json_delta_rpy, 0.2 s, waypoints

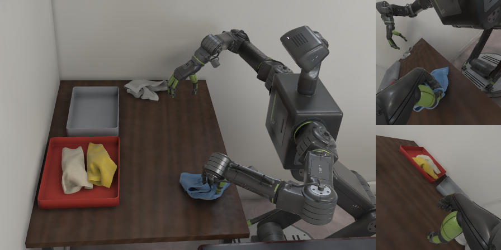R 415 -243 965, 1 -1 -100, 98 22 1, 69, tips 15 5 124, 21 89 125, 4 89 126, -13 90 121, -27 91 108. L 345 228 874, -1 -4 -100, 16 99 -4, 0, tips 16 -46 121, 17 -60 126, 4 -59 126, -12 -53 122, -28 -54 110. Base. Camera 633 1393 1935, -12 -82 -56, -99 11 6

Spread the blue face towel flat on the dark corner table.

{"right": {"position": {"x": 0.1, "y": -0.2, "z": 0.0}, "index": {"index_x": 0.0, "index_y": 0.2, "index_z": 0.0}, "middle": {"middle_x": 0.1, "middle_y": -0.5, "middle_z": 0.0}, "ring": {"ring_x": 0.0, "ring_y": 0.2, "ring_z": 0.0}, "little": {"little_x": -0.2, "little_y": 0.3, "little_z": -0.1}}, "left": {"position": {"x": 16.7, "y": 11.1, "z": 6.1}, "rotation": {"roll": 0.4, "pitch": -0.3, "yaw": 6.0}, "thumb": {"thumb_x": 4.2, "thumb_y": -24.2, "thumb_z": -12.9}, "index": {"index_x": 2.6, "index_y": 20.2, "index_z": -8.0}, "middle": {"middle_x": 0.9, "middle_y": 11.1, "middle_z": -5.1}, "ring": {"ring_x": 0.3, "ring_y": 0.4, "ring_z": -0.7}, "little": {"little_x": 0.0, "little_y": -0.4, "little_z": 0.0}}, "base": {"forward": -0.1, "left": 0.0, "turn_left": 0.0}}
